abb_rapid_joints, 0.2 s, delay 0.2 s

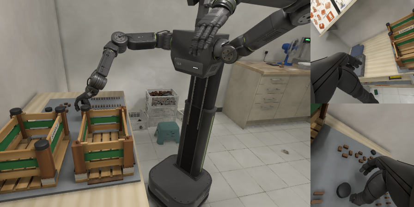R joints 91 29 -129 70 65 -67 118, 621 -298 100, -1 -1 -100, 48 -88 0, 55, tips 12 6 104, 20 73 105, 6 73 105, -8 34 56, -17 32 50. L joints -12 128 32 108 108 -62 39, 491 288 499, 0 0 -100, -100 0 0, 81, tips 13 10 103, 18 -89 104, 3 -90 105, -11 -90 102, -24 -88 86. Torso joints 836. Base. Camera 978 571 570, -66 -62 -42, -71 71 7
T_ROB_R: MoveAbsJ [90.6,28.8,-128.6,70.2,65.0,-66.7,117.9], vmax, fine, tool0;
T_ROB_R: g_MoveTo 54.8;
T_ROB_R: Set_thumb [12.2,5.7,104.3];
T_ROB_R: Set_index [20.0,73.0,105.4];
T_ROB_R: Set_middle [5.6,73.1,104.9];
T_ROB_R: Set_ring [-8.0,34.2,55.8];
T_ROB_R: Set_little [-17.4,32.4,50.4];
T_ROB_L: MoveAbsJ [-12.1,128.0,32.1,107.9,107.9,-61.9,38.9], vmax, fine, tool0;
T_ROB_L: g_MoveTo 80.6;
T_ROB_L: Set_thumb [12.6,10.3,103.3];
T_ROB_L: Set_index [17.7,-89.0,104.3];
T_ROB_L: Set_middle [3.4,-89.5,105.2];
T_ROB_L: Set_ring [-10.6,-90.1,102.1];
T_ROB_L: Set_little [-23.7,-87.9,85.7];
Set_torso [836.2];
Set_base [0.0,0.0,0.0];

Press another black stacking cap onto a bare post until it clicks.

T_ROB_R: MoveAbsJ [85.0,27.2,-126.8,65.4,62.2,-64.7,118.5], vmax, fine, tool0;
T_ROB_R: g_MoveTo 54.5;
T_ROB_R: Set_thumb [12.1,5.4,104.3];
T_ROB_R: Set_index [20.0,73.1,105.4];
T_ROB_R: Set_middle [5.6,73.2,104.9];
T_ROB_R: Set_little [-17.2,32.4,50.5];
T_ROB_L: MoveAbsJ [-12.0,128.0,32.1,107.9,107.9,-61.9,38.9], vmax, fine, tool0;
Set_base [0.0,-0.3,0.0];
